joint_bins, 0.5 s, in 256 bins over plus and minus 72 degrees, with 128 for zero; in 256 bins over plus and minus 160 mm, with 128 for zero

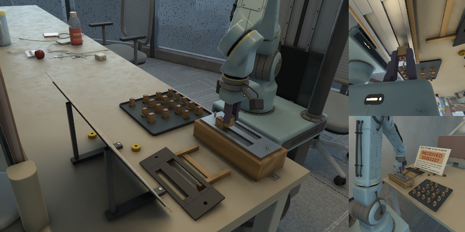R joints -20 19 9 118 -17 51 108, 426 190 854, -1 0 -100, 100 -2 -1, 17. Torso joints 370. Camera 930 608 1211, -54 -69 -49, -80 59 5

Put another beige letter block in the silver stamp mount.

128 130 128 130 129 124 129 32 128
